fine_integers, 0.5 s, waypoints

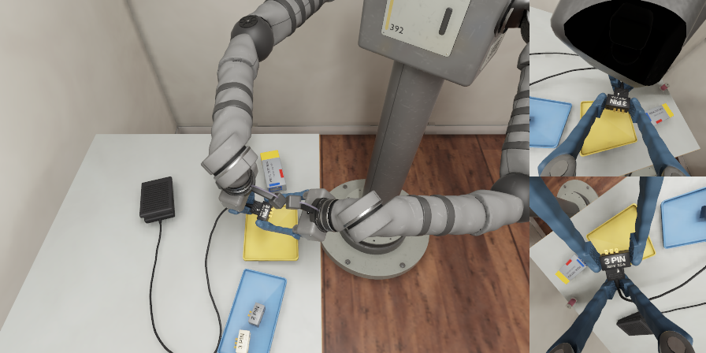R 638 -98 927, -17 -15 -97, 92 33 -21, 0. L 625 -45 936, 19 -82 -54, -91 -35 21, 44. Camera 907 273 1646, -40 -44 -80, -65 75 -9
63751,-9822,92743,-17549,-25165,3375,0,62453,-4461,93637,19519,-11877,8653,4415

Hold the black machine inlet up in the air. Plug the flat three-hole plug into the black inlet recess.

63742,-9844,92868,-17355,-25192,3229,4000,62201,-4340,93656,19381,-11951,8690,3439
